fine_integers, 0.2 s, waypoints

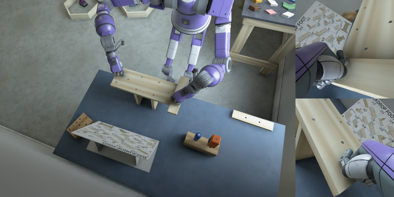R 503 -281 159, 2 0 -100, 82 58 1, 0, tips 37 82 83, 21 44 64, 6 40 62, -10 38 59. L 564 128 179, 3 0 -100, -66 75 -2, 0, tips 36 -84 83, 21 -44 63, 5 -39 62, -10 -37 59. Base. Camera 1007 196 1194, -36 -22 -91, -37 93 -8
50256,-28051,15932,14382,27751,52,0,3654,8197,8272,2071,4359,6352,583,3995,6218,-1009,3770,5883,56360,12775,17865,-10951,29189,-206,0,3617,-8396,8319,2057,-4410,6340,543,-3928,6244,-1011,-3725,5877,0,0,0

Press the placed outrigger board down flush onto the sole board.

50251,-28162,15934,14464,27875,-195,0,3466,8343,8036,2097,4195,6367,566,4051,6198,-1012,3772,5873,55659,12920,17869,-11042,29403,206,0,3549,-8531,8125,2104,-4161,6355,535,-4077,6402,-1009,-3728,5868,-3,-2,-1
